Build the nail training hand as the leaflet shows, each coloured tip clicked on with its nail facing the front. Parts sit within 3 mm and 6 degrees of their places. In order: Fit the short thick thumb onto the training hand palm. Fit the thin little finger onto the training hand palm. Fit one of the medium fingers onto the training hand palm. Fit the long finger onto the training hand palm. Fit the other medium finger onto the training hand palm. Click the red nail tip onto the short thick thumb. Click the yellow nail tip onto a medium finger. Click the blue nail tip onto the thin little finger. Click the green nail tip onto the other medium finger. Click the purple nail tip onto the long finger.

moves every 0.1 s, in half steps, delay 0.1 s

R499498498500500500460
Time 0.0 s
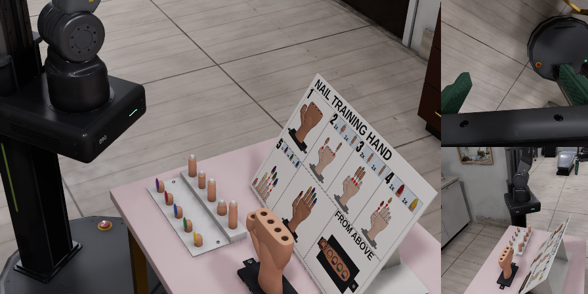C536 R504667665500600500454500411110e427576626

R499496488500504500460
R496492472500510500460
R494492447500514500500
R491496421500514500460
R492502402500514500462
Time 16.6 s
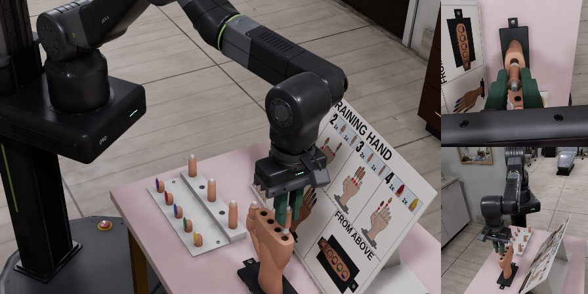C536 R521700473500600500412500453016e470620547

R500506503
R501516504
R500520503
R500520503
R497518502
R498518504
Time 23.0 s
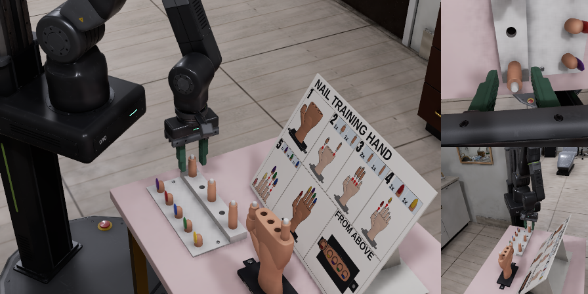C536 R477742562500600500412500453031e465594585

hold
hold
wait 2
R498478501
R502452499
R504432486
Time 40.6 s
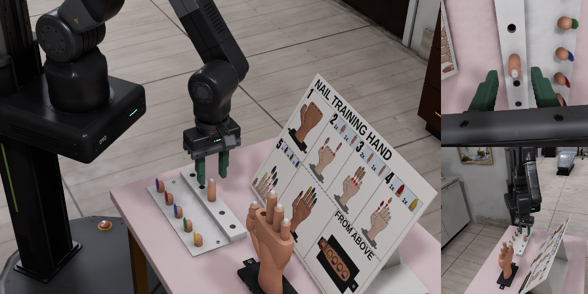C536 R488735541499600500412499453040e461594577

R498534501
R498526501
R498514501
hold
R498498501
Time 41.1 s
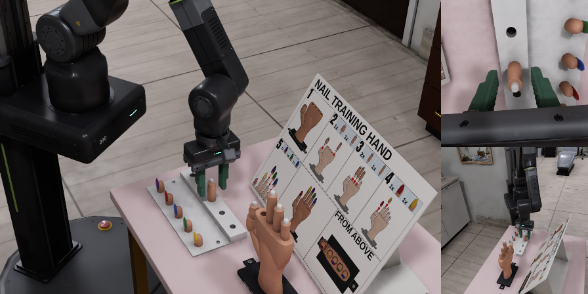C536 R488742541499600500412499453040e466599573

R498498501500500500460
hold
hold
hold
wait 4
R498478501
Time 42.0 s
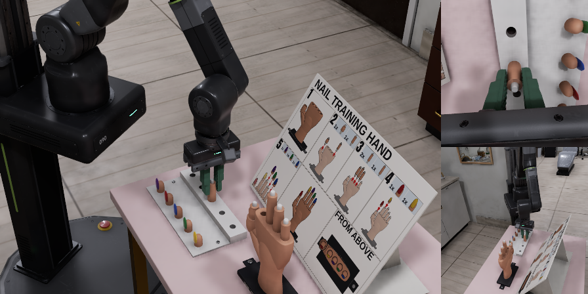C536 R488742541499600500412499453018e466599573

R498456501
R500434497
R503420490
R510412477
R516412465
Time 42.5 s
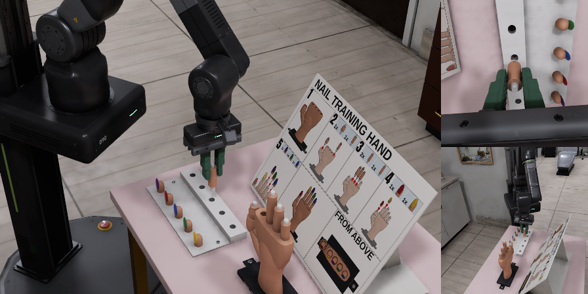C536 R489728540500600500412500453018e457591578

R523420451
R529430439
R532440431
R536448426
R537456420
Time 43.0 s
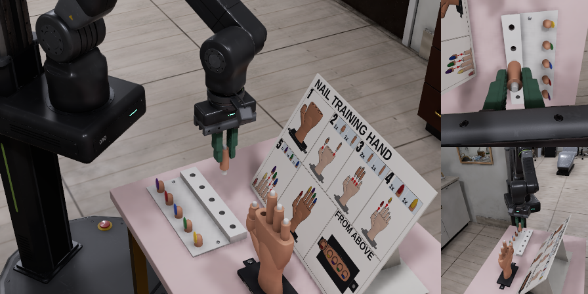C536 R496707525499600500412500453018e451588578

R537462418
R539468416499500498500
R540474418
R538480422
R531486430
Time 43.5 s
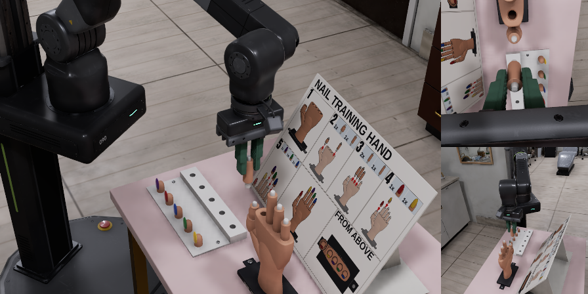C536 R507697502500600500412500453018e457596567

R523498449
R515508470
R506508488
hold
hold
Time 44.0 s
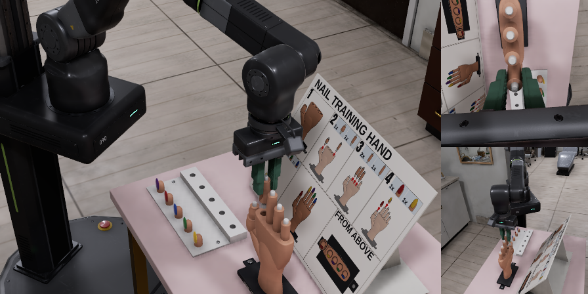C536 R513697489500600500412500453018e462604559

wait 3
R500498503
hold
hold
R498506504
R498516504
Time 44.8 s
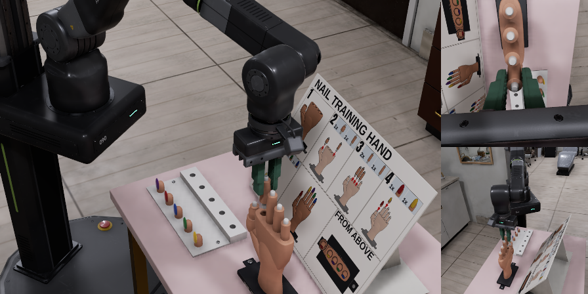C536 R513697489500600500412500453018e462604559

R500520503
R500520503
R498518501
R498518504
R500514503
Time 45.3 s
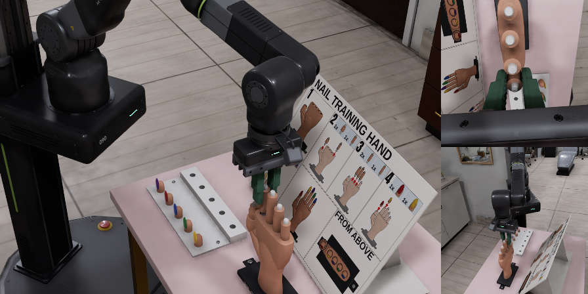C536 R513703489500600500412500453018e463605558

R500508503
hold
hold
R500502503500500500523
hold
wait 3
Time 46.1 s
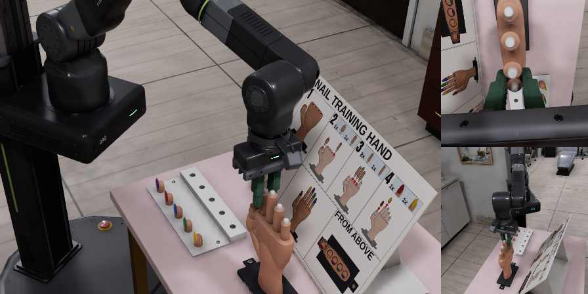C536 R513705489500600500412500453023e464606557

hold
hold
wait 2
R497476502502500499500
R497450505
R493426508
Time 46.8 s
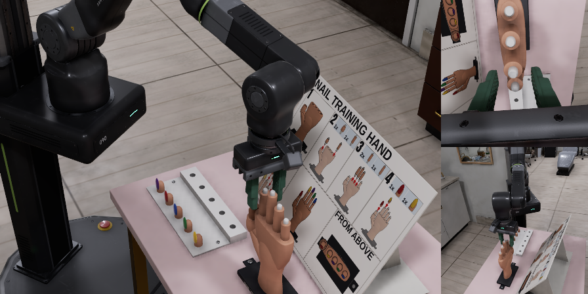C536 R513703489500600500412500453041e463606557

R488414514
R479420524500500497500
R468442538
R456482550
R449516558502500499500
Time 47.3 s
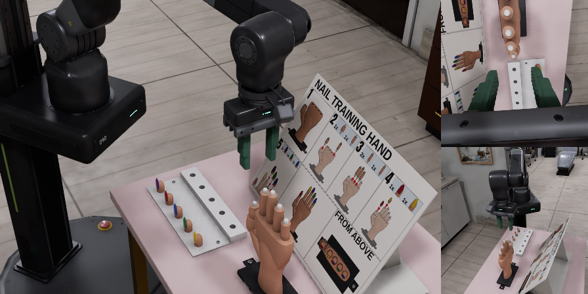C536 R508684494502600501412502453041e455596565

R446544560
R444562562
R445570563502500499500
R444570562
R446570560
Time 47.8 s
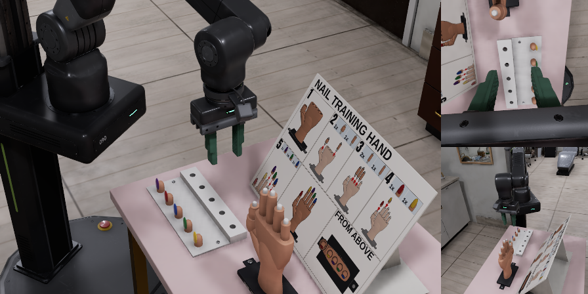C536 R494697511503600502412503453041e447588573

R446570560502500499500
R446572560
R446572558
R447574559
R447574559
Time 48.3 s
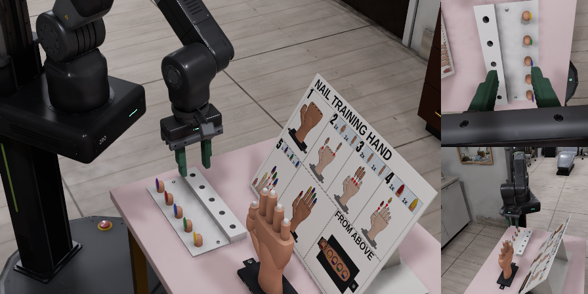C536 R478717527504600502412505453041e445587575

R449570555
R456566550
R466554537
R477540526
R489520511
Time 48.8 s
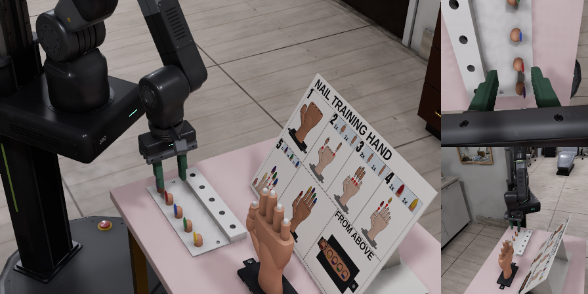C536 R466736541504600502412504453041e452591571

hold
R498498501
hold
R500500503
R498512501
R498526501
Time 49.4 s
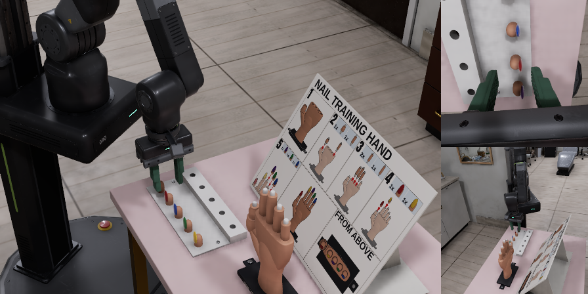C536 R465739542504600502412504453041e454593570

R500536500
R500538500
R498534501
R498528501499500498500
R498516501
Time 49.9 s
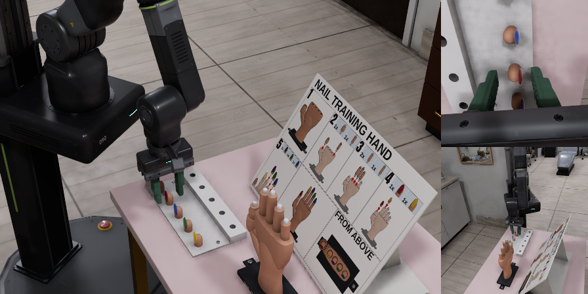C536 R465748542504600503412504453041e461600564

hold
hold
R500498503500500500460
hold
hold
